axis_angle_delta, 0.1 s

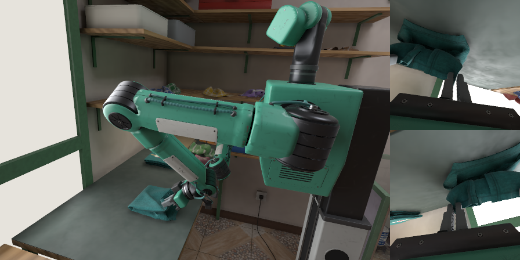R 459 -88 873, 83 1 -56, 7 99 11, 5. L 462 54 877, 75 -12 -65, 5 99 -13, 8. Base. Camera 178 726 1387, 25 -93 -28, -96 -28 5

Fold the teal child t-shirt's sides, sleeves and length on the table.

right position: -0.9 -0.2 -0.2; rotation: 0.12 -0.99 0.00 1.1; gripper: 3.1
left position: -0.9 0.2 -0.2; rotation: 0.45 0.89 -0.02 0.1; gripper: 3.1
base: 0.0 0.0 0.0
